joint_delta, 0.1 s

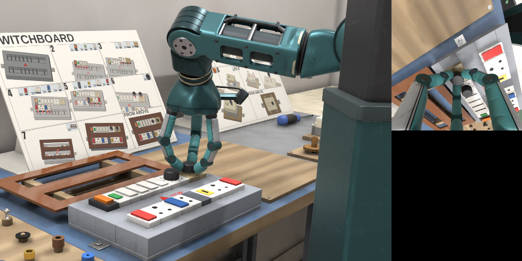R joints -66 -5 102 -38 -90 -100, 252 234 56, -2 2 -100, -96 27 2, 21, tips 0 -17 152, 17 10 152, -17 10 152. Torso joints 808. Base. Camera -674 335 340, 97 -11 -23, -11 -99 4

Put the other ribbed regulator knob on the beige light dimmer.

R500500500500500500501t500499500i501500500m499500500 B500500500
